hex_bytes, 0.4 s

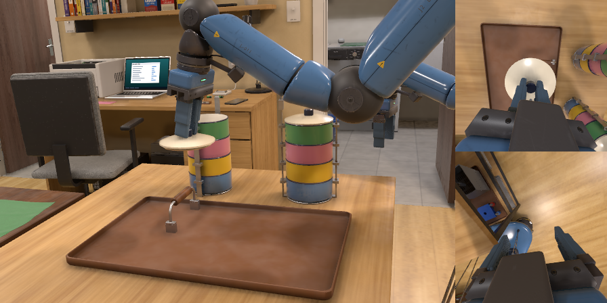R 439 367 1380, 0 100 0, 54 0 84, 94. L -95 213 959, -19 98 9, 47 1 88, 21. Base. Camera 436, -1 27 96, 100 5 0

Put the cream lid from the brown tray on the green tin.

800800800800800800000AEFB4A64B738805B43FFE800800800
